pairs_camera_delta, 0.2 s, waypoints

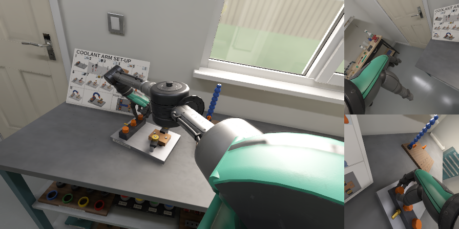R -151 4 734, -14 83 53, 98 2 22, 17, tips 13 30 124, 24 62 125, 5 63 125, -10 43 56, -22 42 50. L -352 -166 160, -14 83 53, 79 42 -45, 96, tips 15 12 123, 21 -106 124, 4 -106 125, -13 -107 122, -28 -104 102. Base. Head -53 26. Camera 487, 14 -83 -53

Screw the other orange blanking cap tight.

R: position x=+0 y=+0 z=+1 rotation rx=-0.3 ry=-1.1 rz=-0.8 grip=+3 thumb thumb_x=+0 thumb_y=-1 thumb_z=+0 index index_x=+0 index_y=+2 index_z=+0 middle middle_x=+0 middle_y=+1 middle_z=+0 ring ring_x=-1 ring_y=+0 ring_z=+0 little little_x=+0 little_y=+0 little_z=+0 | L: position x=+0 y=+0 z=+1 rotation rx=-0.1 ry=+0.0 rz=+0.0 | base forward=+0 left=+0 turn_left=+0.0 | head pan=+0.8 tilt=-0.4
